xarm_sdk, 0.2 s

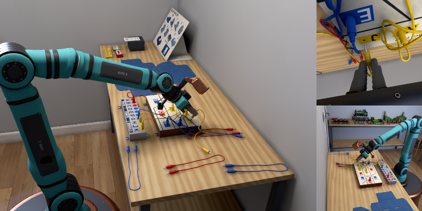R 664 -13 893, 68 -15 -72, 21 98 0, 11. Camera 20 -981 1604, 37 78 -51, 90 -43 1
arm.set_servo_cartesian([664.3, -13.0, 892.6, -179.9, 44.1, 168.0])
arm.set_gripper_position(81)

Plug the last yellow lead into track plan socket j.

arm.set_servo_cartesian([664.6, -13.7, 889.5, -179.9, 44.1, 168.0])
arm.set_gripper_position(1)
